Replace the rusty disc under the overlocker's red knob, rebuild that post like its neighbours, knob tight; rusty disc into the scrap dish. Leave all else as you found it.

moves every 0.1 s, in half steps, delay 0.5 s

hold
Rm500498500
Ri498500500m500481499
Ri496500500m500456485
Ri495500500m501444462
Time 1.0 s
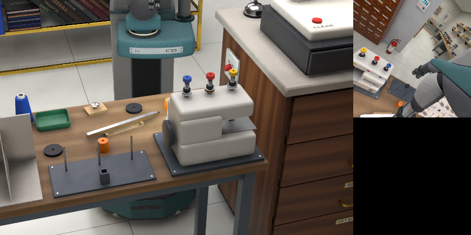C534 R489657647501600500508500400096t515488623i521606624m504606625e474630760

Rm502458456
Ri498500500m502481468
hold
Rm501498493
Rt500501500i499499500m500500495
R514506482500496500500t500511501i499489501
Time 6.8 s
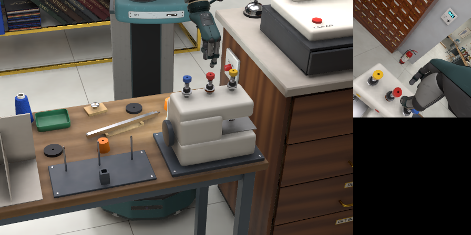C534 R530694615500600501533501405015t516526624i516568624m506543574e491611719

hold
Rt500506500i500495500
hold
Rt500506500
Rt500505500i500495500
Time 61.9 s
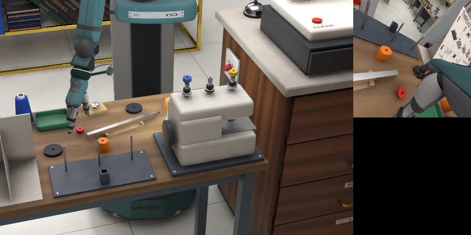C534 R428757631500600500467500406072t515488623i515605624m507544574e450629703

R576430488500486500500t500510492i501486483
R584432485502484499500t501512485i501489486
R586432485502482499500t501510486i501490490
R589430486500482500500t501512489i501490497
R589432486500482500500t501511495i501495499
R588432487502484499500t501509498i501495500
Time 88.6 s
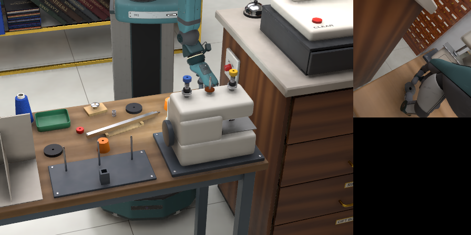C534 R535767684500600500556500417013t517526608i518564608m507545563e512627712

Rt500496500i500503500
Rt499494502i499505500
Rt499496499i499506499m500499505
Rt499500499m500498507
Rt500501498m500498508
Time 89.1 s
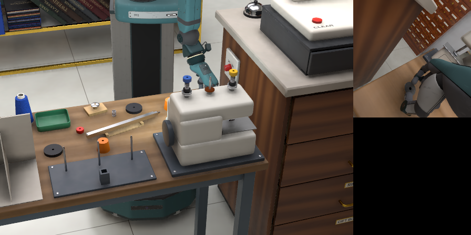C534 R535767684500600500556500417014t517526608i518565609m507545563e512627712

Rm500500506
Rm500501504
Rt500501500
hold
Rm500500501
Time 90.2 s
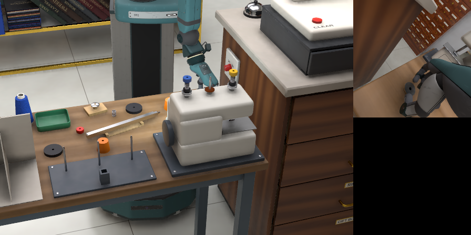C534 R535767684500600500556500417020t517523607i517571608m506544574e512627712

R496428465500506500500
R496420448500508500500
R495422434500510500500
R495424426500510500500
R493424428500510500500
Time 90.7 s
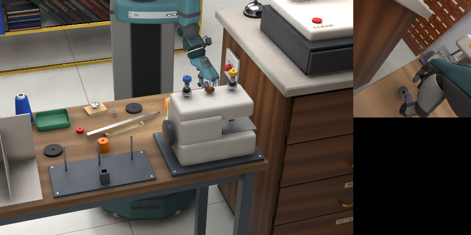C534 R535757682500600500555500417023t517520607i517574608m506544574e507618718

R493422428500508500500
R492424426500508500500
R492424426500508500500
R492424426500508500500
R493424428500506500500
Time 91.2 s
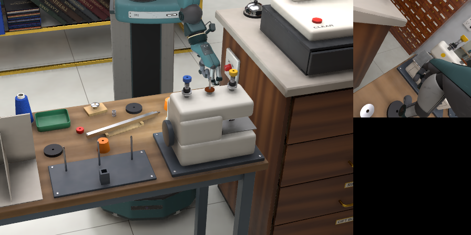C534 R534736665500600500547500412025t517519607i517574608m506544574e496607727

R495426426500506500500
R494426425500506500500
R492428423500506500500
R493434420499506498500
R493446418497506500500
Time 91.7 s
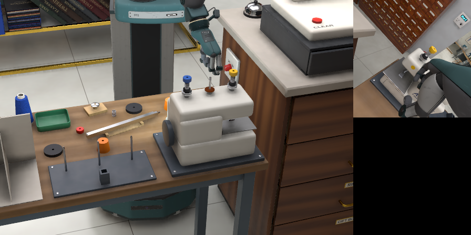C534 R533714645500600500541500409025t517519607i517574608m506544574e491604730

R492486423500506500500
R493528438500504500500
R495550464
R497556490
R498556501
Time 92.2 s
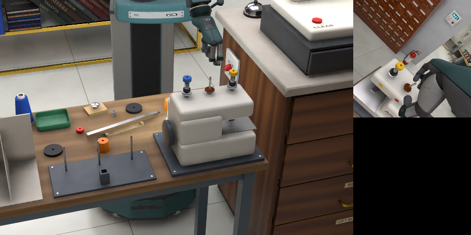C534 R532697625500600500535500406025t517519607i517574608m506544574e490606726

R498556501
R500550500
R500542500
R501522502
R498508501
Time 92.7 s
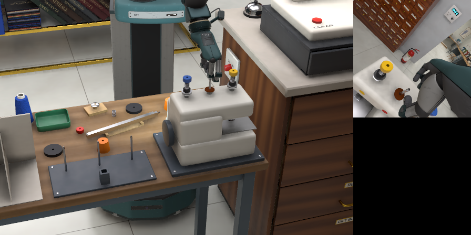C534 R531708615499600501533501406025t517519607i517574608m506544574e492615714

hold
hold
R500502500
R503504500t500506500i500494500
Rt501512500i501488500
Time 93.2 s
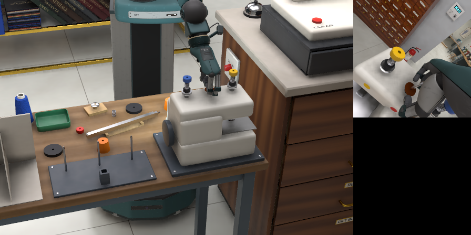C534 R531717614500600500533500406025t517519607i517574608m506544574e493618712

R500502500
Rt501508500i501495500
Rt499496499i500499499
Rt500497498i501497498m500500498
Rt500500498i501494497m500500497
Rt500503499i501495498m500500497
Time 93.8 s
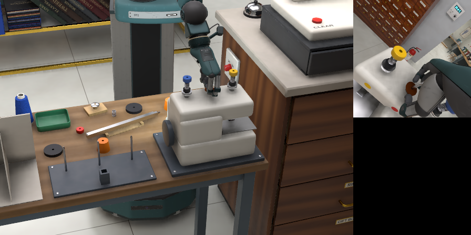C534 R531717615500600500533500406014t517526607i517567608m506544574e493618711

Rt500505499i500495499m500500497
Rt501505499i501494499m500500497
Rm500500497
Rt500504499i501493498m500500497
Rt500503499i501494498m500500497
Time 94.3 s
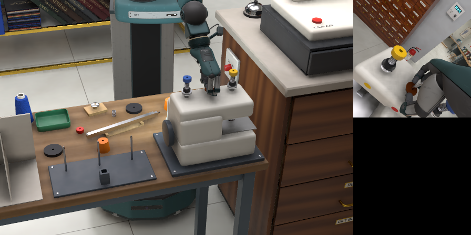C534 R531717614500600500533500406015t517525606i518565607m507544572e493618711

R500500500t499501499i500496498m500500497
R500490500
R500478500
R498468501m500500501
R498466501
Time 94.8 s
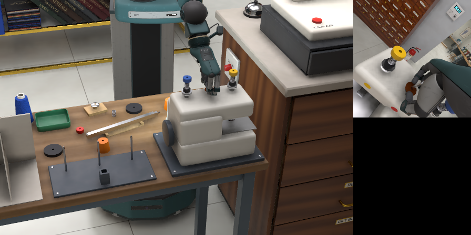C534 R531717615500600500533500406012t518527606i518565608m507544568e493618711

R499466498
R500466500
R500466500
R500466500
R500466500
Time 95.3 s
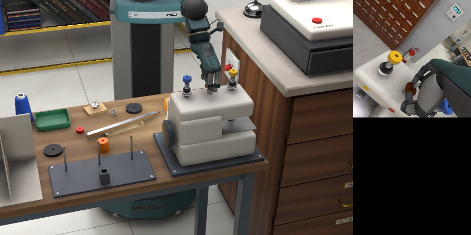C534 R531712615500600500533500406012t517527606i518565608m507544566e493616714

R496468501500502500500
R472464506500504500500
R445464514500508500500
R420482520500514500500
R404504522500516500500
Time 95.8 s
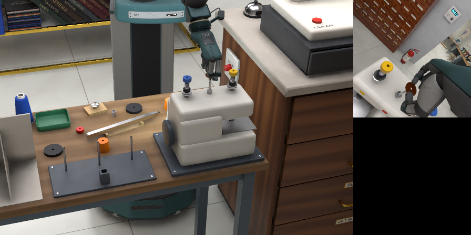C534 R531703615500600500533500406012t517527606i518565608m507544566e492613717

R397524522500516500500
R397534522501518502500
R398538521501518502500
R398542521500518500500
R400544523500518500500
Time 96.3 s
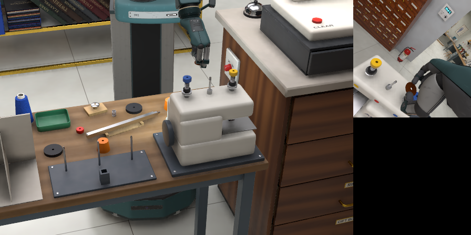C534 R517696618500600500525500403012t517527606i518565608m507544566e485607724

R400546523501518502500
R401546522501518502500
R401548522501520502500
R400548523500520500500
R400546523500520500500
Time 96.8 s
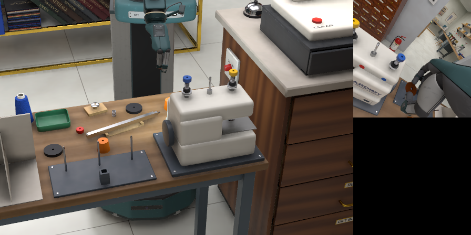C534 R490706624500600500509500400012t517527606i518565608m507544566e477604726

R400546523501520502500
R401546524501520502500
R400546523498520501500
R400546523498520501500
R401546524501520502500
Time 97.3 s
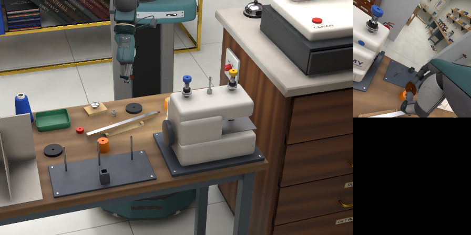C534 R464719630500600500490500401012t517527606i518565608m507544566e468606723

R401546524501520502500
R400546523500520500500
R400546523498520501500
R401548524498520501500
R405548524500518500500
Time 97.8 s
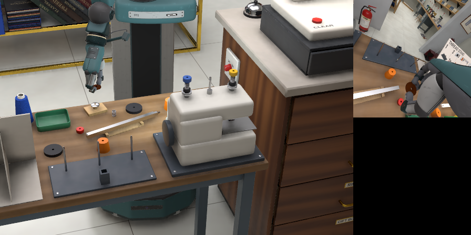C534 R438732636500600500471500404012t517527606i518565608m507544566e457611718

R426544518501514502500
R450536513500508503500
R474522509498504501500t501501500m500500501
R491508504500502500500
hold
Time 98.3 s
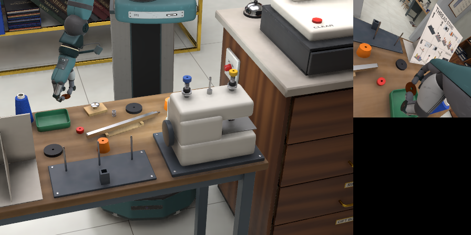C534 R414744642501600500455500411012t517527606i518565608m507544566e446618714

R498498501
hold
hold
R508520497500498500500
R514540492
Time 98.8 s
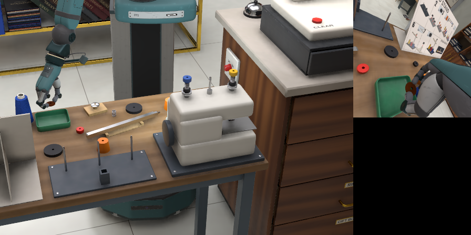C534 R403752645500600500448500414013t518526607i518564607m507544567e439625712

R512548493500498500500
R508544497498498501500
R503534498
R502522499
R501512502
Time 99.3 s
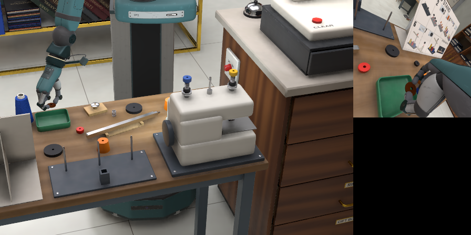C534 R404756644500600500449501414013t518526607i518564607m507544567e438628710

hold
hold
Ri500497499
Rt500501500i500499500
Rt500499500i500501500
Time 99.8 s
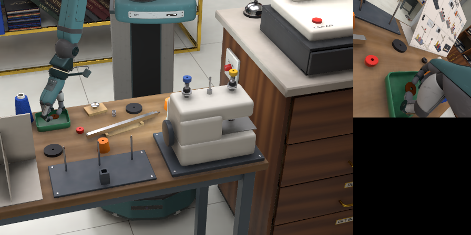C534 R405764644500600500450500413013t518526607i518564607m507544567e437633706

Rt500496500i500503500
Rt499495500i499505500
hold
Rt499499500i499504500m500500503
Ri500502500m500500505
Rt500501499m500500505
Rm500500504
hold
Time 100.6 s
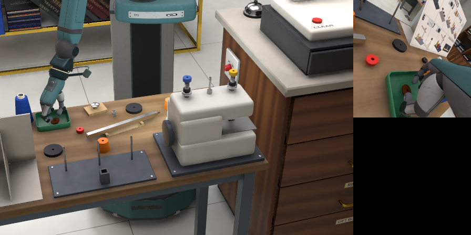C534 R405764644500600500450500414018t518523607i517568608m507544567e437633706

hold
R500488500
R504474502t499497500i499504500
R526460518500496500500
R552456536502494499500
